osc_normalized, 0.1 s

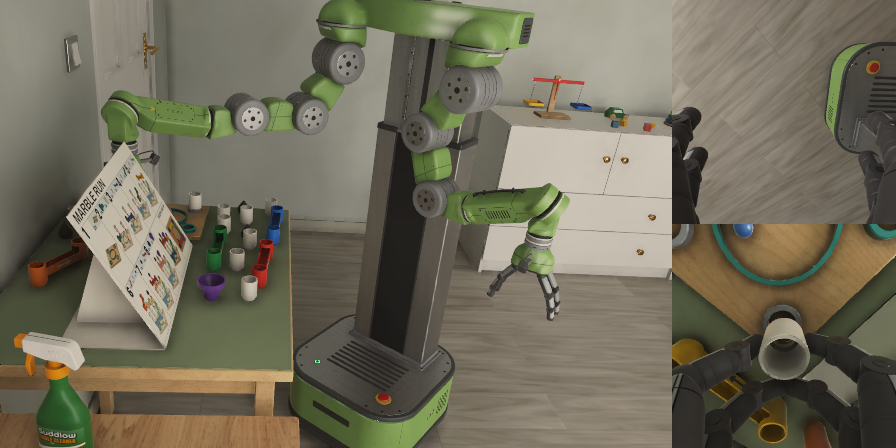R 607 -420 67, 1 1 -100, 7 100 1, 26, tips 19 -20 146, 18 21 146, -18 5 140, -18 -5 140. L 122 445 -21, 0 0 -100, 0 -100 0, 126, tips 18 74 147, 18 -74 147, -18 -74 147, -18 74 147. Base. Camera 1406 772 688, -75 -52 -41, -60 79 9

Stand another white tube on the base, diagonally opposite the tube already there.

[-0.007, 0.004, -0.016, 0.000, 0.000, 0.000, 0.83, 0.000, 0.000, 0.000, 0.000, 0.000, 0.000, 0.000, 0.000, 0.000, 0.000, 0.000, 0.000, 0.000, 0.000, 0.000, 0.000, 0.000, 0.000, -1.00, 0.000, 0.000, 0.000, 0.000, 0.000, 0.000, 0.000, 0.000, 0.000, 0.000, 0.000, 0.000, 0.000, 0.000, 0.000]
